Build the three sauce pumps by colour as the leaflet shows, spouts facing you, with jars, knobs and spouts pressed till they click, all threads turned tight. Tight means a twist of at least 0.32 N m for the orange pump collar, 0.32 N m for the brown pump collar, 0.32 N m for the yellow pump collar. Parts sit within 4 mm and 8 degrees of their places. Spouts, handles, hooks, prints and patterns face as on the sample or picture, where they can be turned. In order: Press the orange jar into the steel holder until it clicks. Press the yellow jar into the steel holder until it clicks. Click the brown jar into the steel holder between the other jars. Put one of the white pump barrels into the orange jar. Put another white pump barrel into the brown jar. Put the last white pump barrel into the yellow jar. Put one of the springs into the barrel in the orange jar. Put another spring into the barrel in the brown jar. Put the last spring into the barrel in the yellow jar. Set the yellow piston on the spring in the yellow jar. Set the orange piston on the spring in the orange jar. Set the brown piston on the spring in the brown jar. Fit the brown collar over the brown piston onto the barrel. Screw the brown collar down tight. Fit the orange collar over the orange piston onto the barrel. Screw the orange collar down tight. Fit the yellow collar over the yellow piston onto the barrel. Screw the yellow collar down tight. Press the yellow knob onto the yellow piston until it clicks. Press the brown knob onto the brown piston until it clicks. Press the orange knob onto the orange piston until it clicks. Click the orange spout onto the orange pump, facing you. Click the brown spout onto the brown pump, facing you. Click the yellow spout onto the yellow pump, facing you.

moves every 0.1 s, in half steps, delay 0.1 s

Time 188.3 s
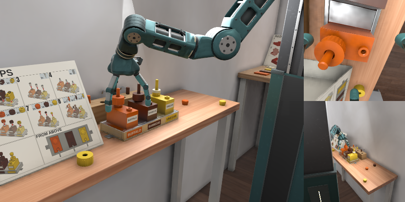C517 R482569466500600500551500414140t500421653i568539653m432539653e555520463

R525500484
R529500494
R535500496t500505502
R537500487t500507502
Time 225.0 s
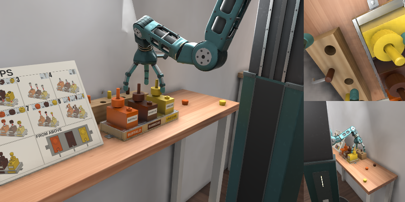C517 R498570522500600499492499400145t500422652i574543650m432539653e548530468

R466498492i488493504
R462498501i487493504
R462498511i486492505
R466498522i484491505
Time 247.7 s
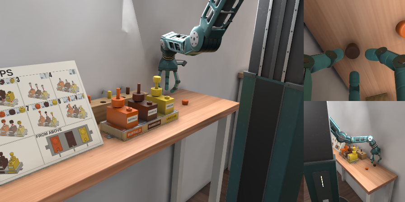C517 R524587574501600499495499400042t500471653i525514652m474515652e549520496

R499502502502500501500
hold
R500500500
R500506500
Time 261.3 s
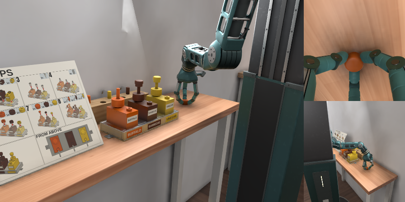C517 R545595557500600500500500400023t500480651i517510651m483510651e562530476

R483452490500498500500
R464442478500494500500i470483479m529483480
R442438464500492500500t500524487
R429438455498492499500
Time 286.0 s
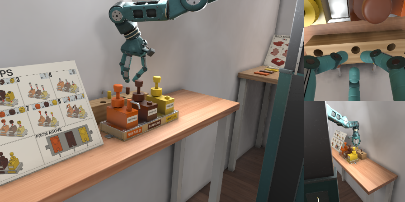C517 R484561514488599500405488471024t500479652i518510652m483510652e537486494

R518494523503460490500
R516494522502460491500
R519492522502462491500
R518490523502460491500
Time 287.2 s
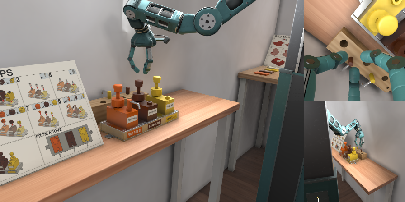C517 R496554526500600499453499412024t500479652i518510652m483510652e550505494

hold
hold
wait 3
R498500499
hold
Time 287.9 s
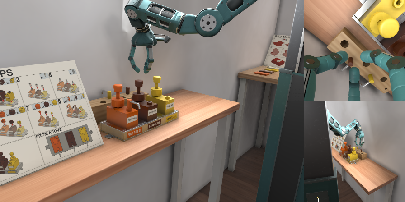C517 R496554527500600499455499411024t500479652i518510652m483510652e551506494

hold
hold
B501500500
B510500500
B525500500
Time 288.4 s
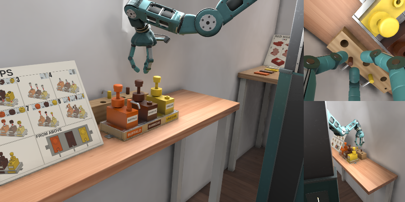C517 R496554527500600499455499411024t500479652i518510652m483510652e551506494

B540500500
B549500500
B550500501
B542500501
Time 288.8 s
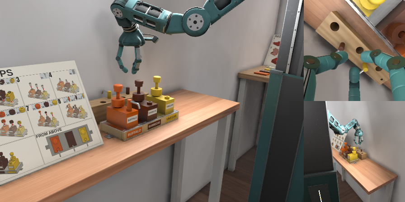C517 R478554517500600499455499411024t500479652i518510652m483510652e534506485

B525500500
hold
hold
hold
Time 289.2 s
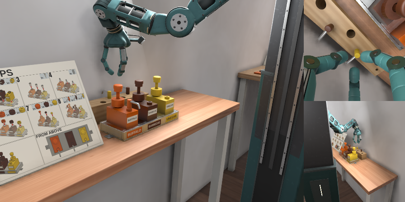C517 R472554514501600500455500411024t500479652i518510652m483510652e528506481

hold
hold
hold
hold
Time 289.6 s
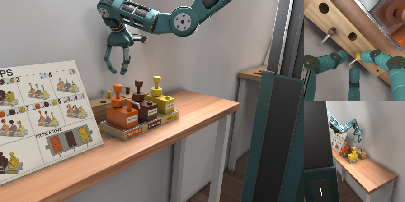C517 R473554514500600499455499411024t500479652i518510652m483510652e529506482

hold
hold
hold
R508508506502504501500
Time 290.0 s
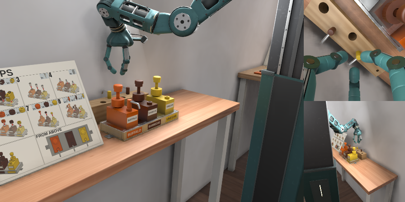C517 R474554515500600499455499411024t500479652i518510652m483510652e528506482

R516518515502506501500
R530528530503512502500
R535534541505516506500
R533542549505520506500
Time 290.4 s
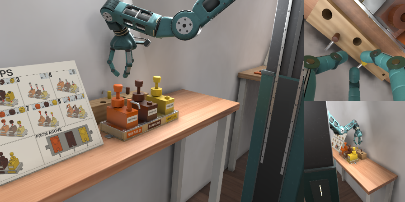C517 R478558519499600501449500414024t500479652i518510652m483510652e531508483

R520542550505520506500
R509538539504516505500
R499532524502512504500
R499518512
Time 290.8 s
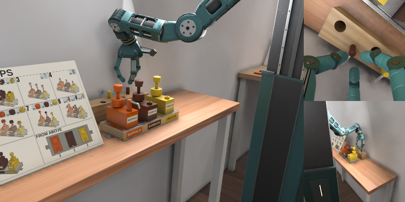C517 R481566528495600504439500421024t500479652i518510652m483510652e535510486

R499506504
hold
hold
R498508499
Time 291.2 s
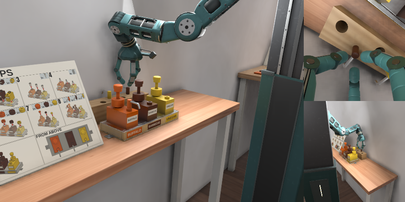C517 R481568529494600504438500422024t500479652i518510652m483510652e534510487

R498520499
R500534497
R501540498
R501534498
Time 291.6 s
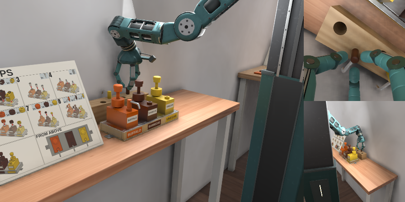C517 R481573528494600504438500422024t500479652i518510652m483510652e534509487

R500522500499500502500
hold
hold
hold
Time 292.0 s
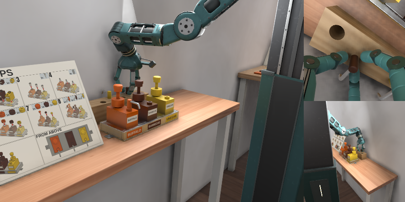C517 R481577528494600504438499422024t500479652i518510652m483510652e534509488

R500500500
Rt500502500i498499500m502499500
Rt500504500i496498500m504498500
hold
Rt500504500i496498500m504498500
Rt500504500i497498500m503498500
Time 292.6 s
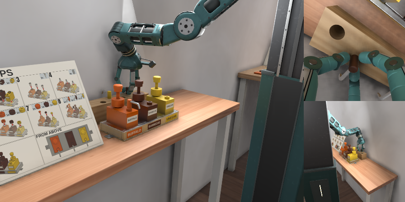C517 R481577528494600504438499422017t500483652i515508652m486508652e534509488

Rt500503499i495497498m504497498
Rt500511494i485491491m515492491
Rt500518490i476486484m523487484
Rt500518490i477487484
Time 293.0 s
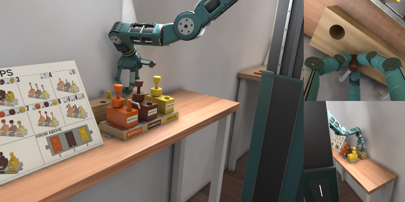C517 R481577528494600504438499422011t500486651i512507651m489507651e534509488

Rt500518490i477487484m523487484
hold
Rm522487485
Rt500517490i478487484
R500496500
R500480500
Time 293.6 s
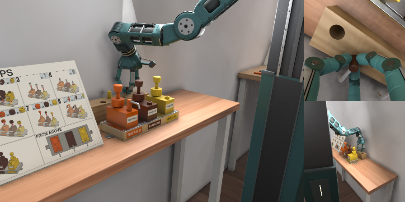C517 R481577528494600504438499422009t500486651i511506651m489506651e534509488

R500464500
R502462497498510506500
R508470493496522512500
R510480490492530517500
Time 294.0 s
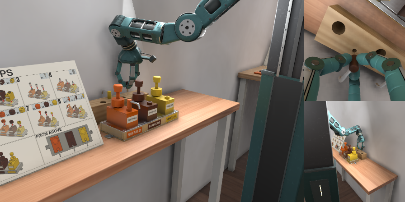C517 R481570528491600503434497425009t500487651i511506651m489506651e535510487

R507486488491532518500
R505496486490534520500
R501500486490534520500
R499504484488534519500
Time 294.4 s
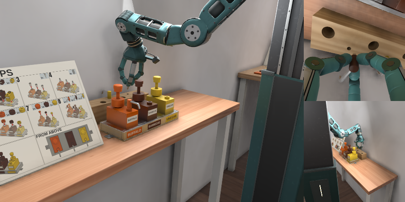C517 R482568525478598501420483442009t500487651i511506651m489506651e540514487

R495502486487532520500
R494504488486532519500
R492504491486532519500
R489506494486532519500
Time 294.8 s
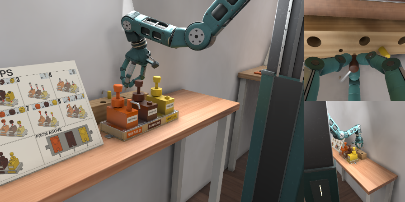C517 R480569523465594499413467464009t500487651i511506651m489506651e543517488

R486506495486532519500
R485504494485534516500
R486502495485534514500
R486500495484536511500
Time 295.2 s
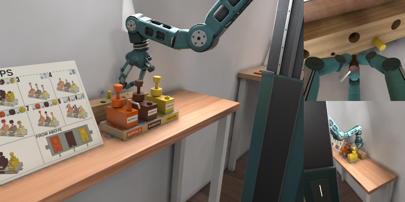C517 R477569521452588500412452493009t500487651i511506651m489506651e546518489

R484500495484536508500
R482500494485536506500
R481500496486536505500
R482498494487538500500
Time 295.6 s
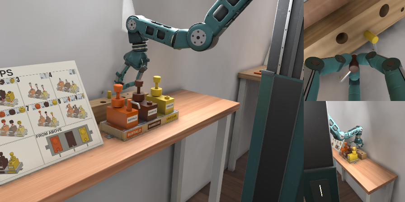C517 R474570521449586503416449517009t500487651i511506651m489506651e546517490

R484498495488538499500
R486500495490538497500
R488502496488538496500
R488500496489538494500
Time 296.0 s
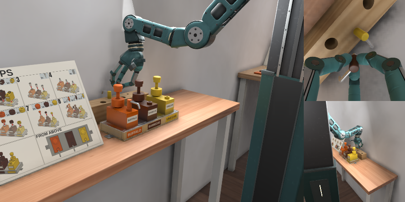C517 R471570520451587510423452543009t500487651i511506651m489506651e543516490

R492498497490538493500
R496498495489538492500
R498498493489538492500t500518490i478486484m521486485
R502498491489538492500
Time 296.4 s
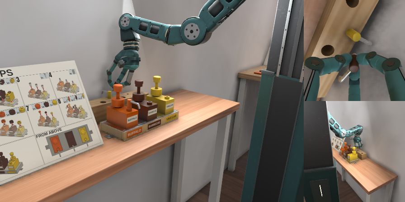C517 R469570519460590515436461566009t500487651i511506651m489506651e540513491

R504496491489538492500
R507498490489538492500
R510498490489536492500
R511496488489536492500
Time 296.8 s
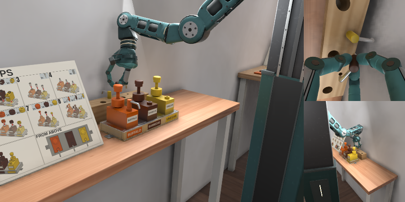C517 R471569517470594517454470584009t500487651i511506651m489506651e539512491

R514496488487536490500
R516496489487536490500i478486484m521486485
R517494490486538489500i478486484m521486485
R519492492486538489500i478486484m521486485
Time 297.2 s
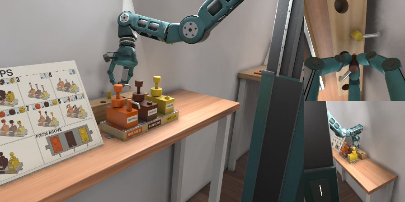C517 R474568515480597516475480595009t500487651i511506651m489506651e539512492

R519490492486536492500i478486484m521486485
R522488491486536492500i478486484m521486485
R524486491486538492500i478486484m521486485
R526482492488538493500i478486484m521486485
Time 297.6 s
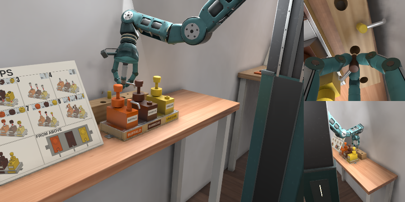C517 R478566513490599510500490600009t500487651i511506651m489506651e541513492

R530480493489538494500i478486484m521486485
R533474492490538497500i478486484m521486485
R537472490491538498500i478486484m521486485
R541468488493540500500i478486484m521486485
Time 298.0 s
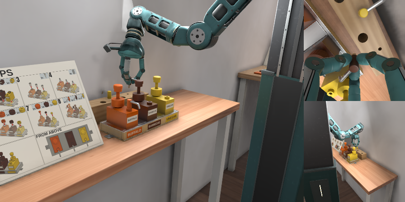C517 R485562511495600504527498596009t500487651i511506651m489506651e546517492

R546466485494540501500i478486484m521486485
R554462478496540502500i478486484m521486485
R558460469498538503500i478486484m521486485
R557470450496530502500i478486484m520486485
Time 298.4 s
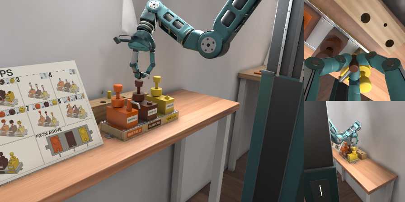C517 R495554508495600502553502585009t500487651i511506651m489506651e555523488

R552486434497520498500i478486484m520486485
R537508417499506492500i478486484m520486485
R521528416498494489500i478486484m521486485
R503544432498488489500i478486484m521486485
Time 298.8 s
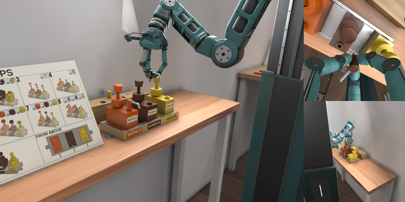C517 R504553493497600501562501579009t500487651i511506651m489506651e565529480

R494552458499488492500i478486484m521486486
R494552481499492494500i478486484m520486486
R499548494i478486484m520486485
R500530500t500517490i478486484m520486485
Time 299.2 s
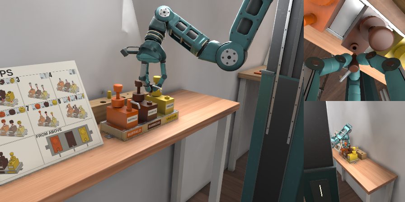C517 R504563486503600500556498583009t500487651i511506651m489506651e568530475

Ri479486484m520486485
R500500500i479486484m520486486
Ri479486484m520486485
Ri478486484m520486485
R499504502496504502500t500518490i478486484m520486485
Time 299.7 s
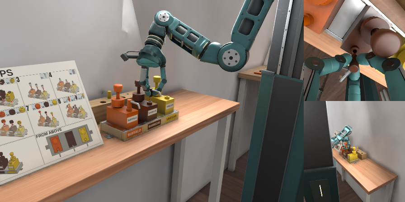C517 R504566486502600500556499583009t500487651i511506651m489506651e569530474

R498506503495506504500i478485484m521486485
R499506502495506504500i478485484m520486485
Ri478485484m520486485
Ri478486484m520486485
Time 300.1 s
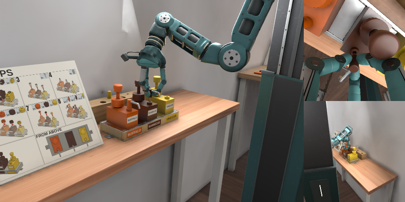C517 R504567486501600497559502581009t500487651i511506651m489506651e570531474

Ri479486484m520486485
Rt500517490i479486484m520486485
R500502500503500500500i479486484m520486485
R500506500504502498500i479486484m520486485
R501508498t500518490i478485484m520486485
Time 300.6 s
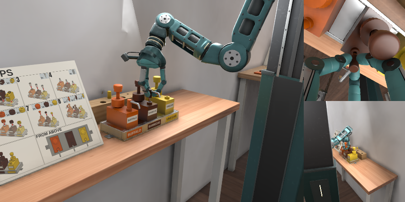C517 R504567486500600498559502580009t500487651i511506651m489506651e570531474

R501510498i478485484m520485485
R500512500i478485484m520485485
R499512502500500503500i478485484m520485485
R500510500504500515500i478485484m520485485
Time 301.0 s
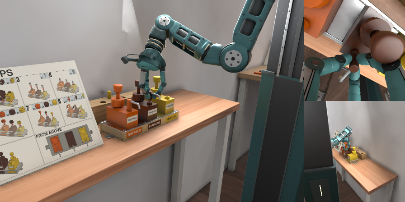C517 R504569486501600499560500580009t500487651i511506651m489506651e571531474

R503510500506500525500i479485484m520486485
R503506500506500522500i479485484m520486486
Ri479485484m520486486
Ri478485484m520486486
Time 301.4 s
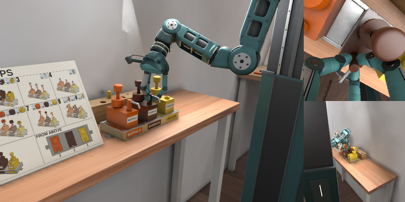C517 R504571486489599502560505580009t500487651i511506651m489506651e577532471

Ri478485484m520486486
R497502500t500521487i474483479m524483481
R497508500t500527482i468480471m530480474
R497516500500498500500t500528481i467479469m531479472
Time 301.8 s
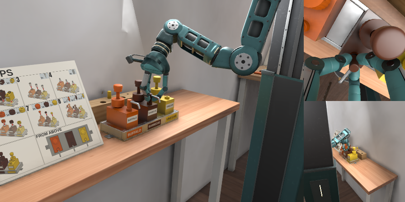C517 R504571486488599502560506580009t500487651i511506651m489506651e578532471

R497522500i467479469m531479472
R497528500500498500500i467479470m531479473
R497530500t500527482m533481472
R500534500
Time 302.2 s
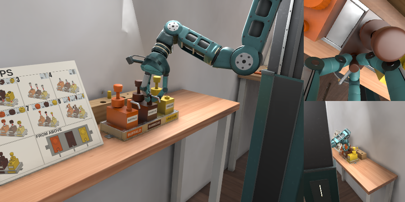C517 R504572486487599502559506581008t500487650i511506651m490506649e578532471

hold
hold
R497516500t500521487i473484479m526485481
R497502500t500507496i490494494m510494495
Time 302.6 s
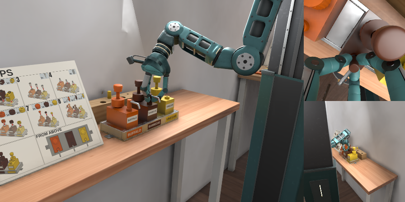C517 R504572486486599502558507581008t500487650i511506650m490506649e578532470

R497500500t500499500i500500501m501500500
Rt500499500i501500500m499500500
Rt500499500
Ri500500499
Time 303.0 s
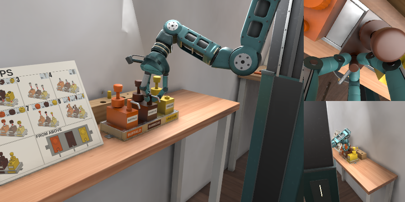C517 R504571486488599502559506581012t500485651i512507652m488507650e578533471

R498498499t500499499i501501499m500500499
R498482499
R498464499
R504452495501498498500
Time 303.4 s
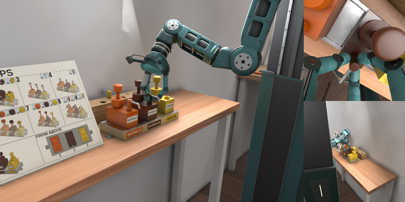C517 R504569486488599502559506581015t500483650i514508651m487508650e577532471

R506446489501494496500t500501500
R494442481503488492500t500500501i502501501m500500501
R474442481503484492500t500498502i503502501m497502502
R447452491502480494500t500497502m496502503
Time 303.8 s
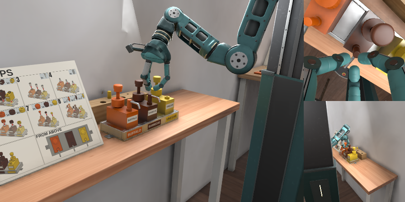C517 R504559484490599502555503583015t500484650i514508651m487507649e573532472

R428466506499476494500t500497501i503502501m496502502
R412482524501470496500
R405498537502466497500t500498501
R414514545503464500500
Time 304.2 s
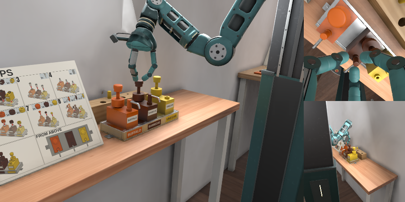C517 R491552484494600502541500591022t500481652i517510652m483510652e556526478

R428526546504462501500m499501500
R448536543506462502500
R461540536509460502500
R473540530509460502500
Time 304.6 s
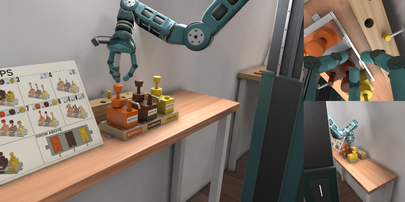C517 R474558494493600504512497599025t500479653i518510652m482510652e539514486

R479536524509460502500
R486534519509462502500
R489532514512462501500
R491528508512462501500
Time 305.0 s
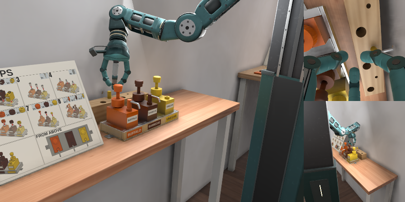C517 R470564499491599508487491599025t500479653i518510652m482510652e534510487

R492524504510462500500
R494524498508462499500
R495522494508460499500
R496518489508460499500
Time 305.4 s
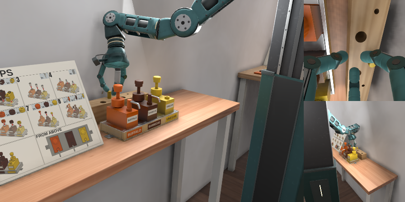C517 R469570500489599512461485591025t500479653i518510652m482510652e530506487

R496514489508462496500
R496510489506462495500
R496506489505462494500
R497504490502462494500
